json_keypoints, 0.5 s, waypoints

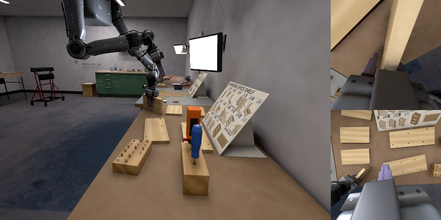R 478 -188 1166, 42 4 -90, 9 -100 0, 0. L 384 52 913, -1 0 -100, -75 -67 0, 45. Base. Camera 537 -1145 1227, -4 96 -28, 100 5 2
{"right": {"points": [427.3, -193.2, 1274.8, 477.2, -178.3, 1166.3, 479.1, -198.2, 1166.2]}, "left": {"points": [384.7, 51.4, 1032.6, 359.4, 29.9, 912.8, 408.1, 73.5, 912.5]}, "base": [0.0, 0.0, 0.000]}

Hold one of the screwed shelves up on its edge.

{"left": {"points": [385.3, 51.0, 1033.1, 374.9, 42.8, 913.1, 393.9, 59.7, 913.0]}}
